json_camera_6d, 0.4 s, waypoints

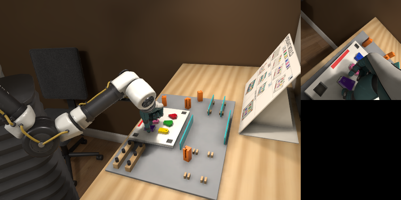R -2 99 877, 10 87 49, 19 -50 84, 19, tips 15 24 124, 15 70 126, 6 44 72, -10 41 65, -22 40 58. Base. Camera 559, -10 -87 -49
{"arm": {"position": [-0.002, 0.099, 0.877], "rotation": [-0.976, -0.010, 0.217, 0.192, -0.501, 0.844], "gripper": 0.019, "thumb": [0.015, 0.024, 0.124], "index": [0.015, 0.070, 0.126], "middle": [0.006, 0.044, 0.072], "ring": [-0.010, 0.041, 0.065], "little": [-0.022, 0.040, 0.058]}, "base": [0.000, 0.000, 0.000]}

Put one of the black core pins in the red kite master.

{"arm": {"position": [-0.007, 0.061, 0.856], "rotation": [-0.976, -0.010, 0.217, 0.192, -0.501, 0.844], "gripper": 0.018, "thumb": [0.015, 0.024, 0.124], "index": [0.015, 0.070, 0.126], "middle": [0.006, 0.044, 0.074], "ring": [-0.010, 0.041, 0.066], "little": [-0.022, 0.039, 0.060]}, "base": [0.000, 0.000, 0.000]}
